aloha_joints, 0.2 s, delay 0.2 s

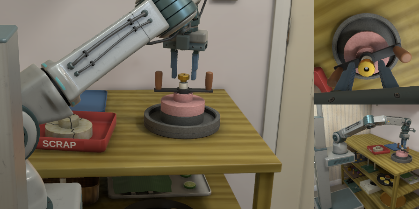R joints 68 59 68 65 -53 85 -170, 558 -392 146, 1 0 -100, -35 -94 0, 42. Torso joints 492. Base. Camera -789 -176 519, 94 -10 -32, -10 -99 2
[1.188, 1.032, 1.181, 1.136, -0.920, 1.484, -2.975, 0.38, 0.492, 0.000, 0.000, 0.000]

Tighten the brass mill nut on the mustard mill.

[1.187, 1.032, 1.180, 1.135, -0.918, 1.484, -2.972, 0.00, 0.492, 0.000, 0.000, 0.000]
